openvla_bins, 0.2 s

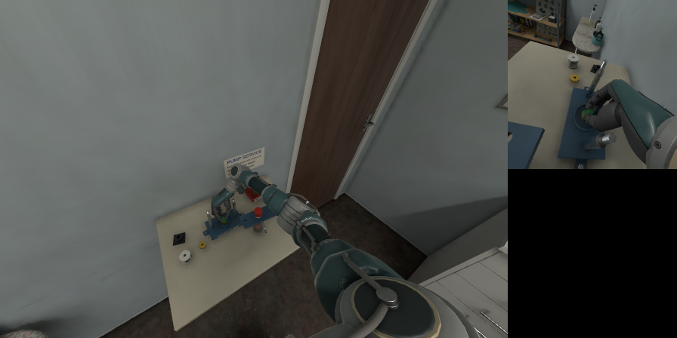R -139 218 764, 8 92 39, -96 17 -20, 6, tips 16 35 124, 21 56 126, 4 56 126, -13 50 122, -28 52 109. Base. Camera 1620, 0 -76 -66

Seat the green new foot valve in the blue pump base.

128 129 128 128 128 128 0 128 128 128 128 128 128 128 128 128 128 128 128 128 128 128 128 128 128
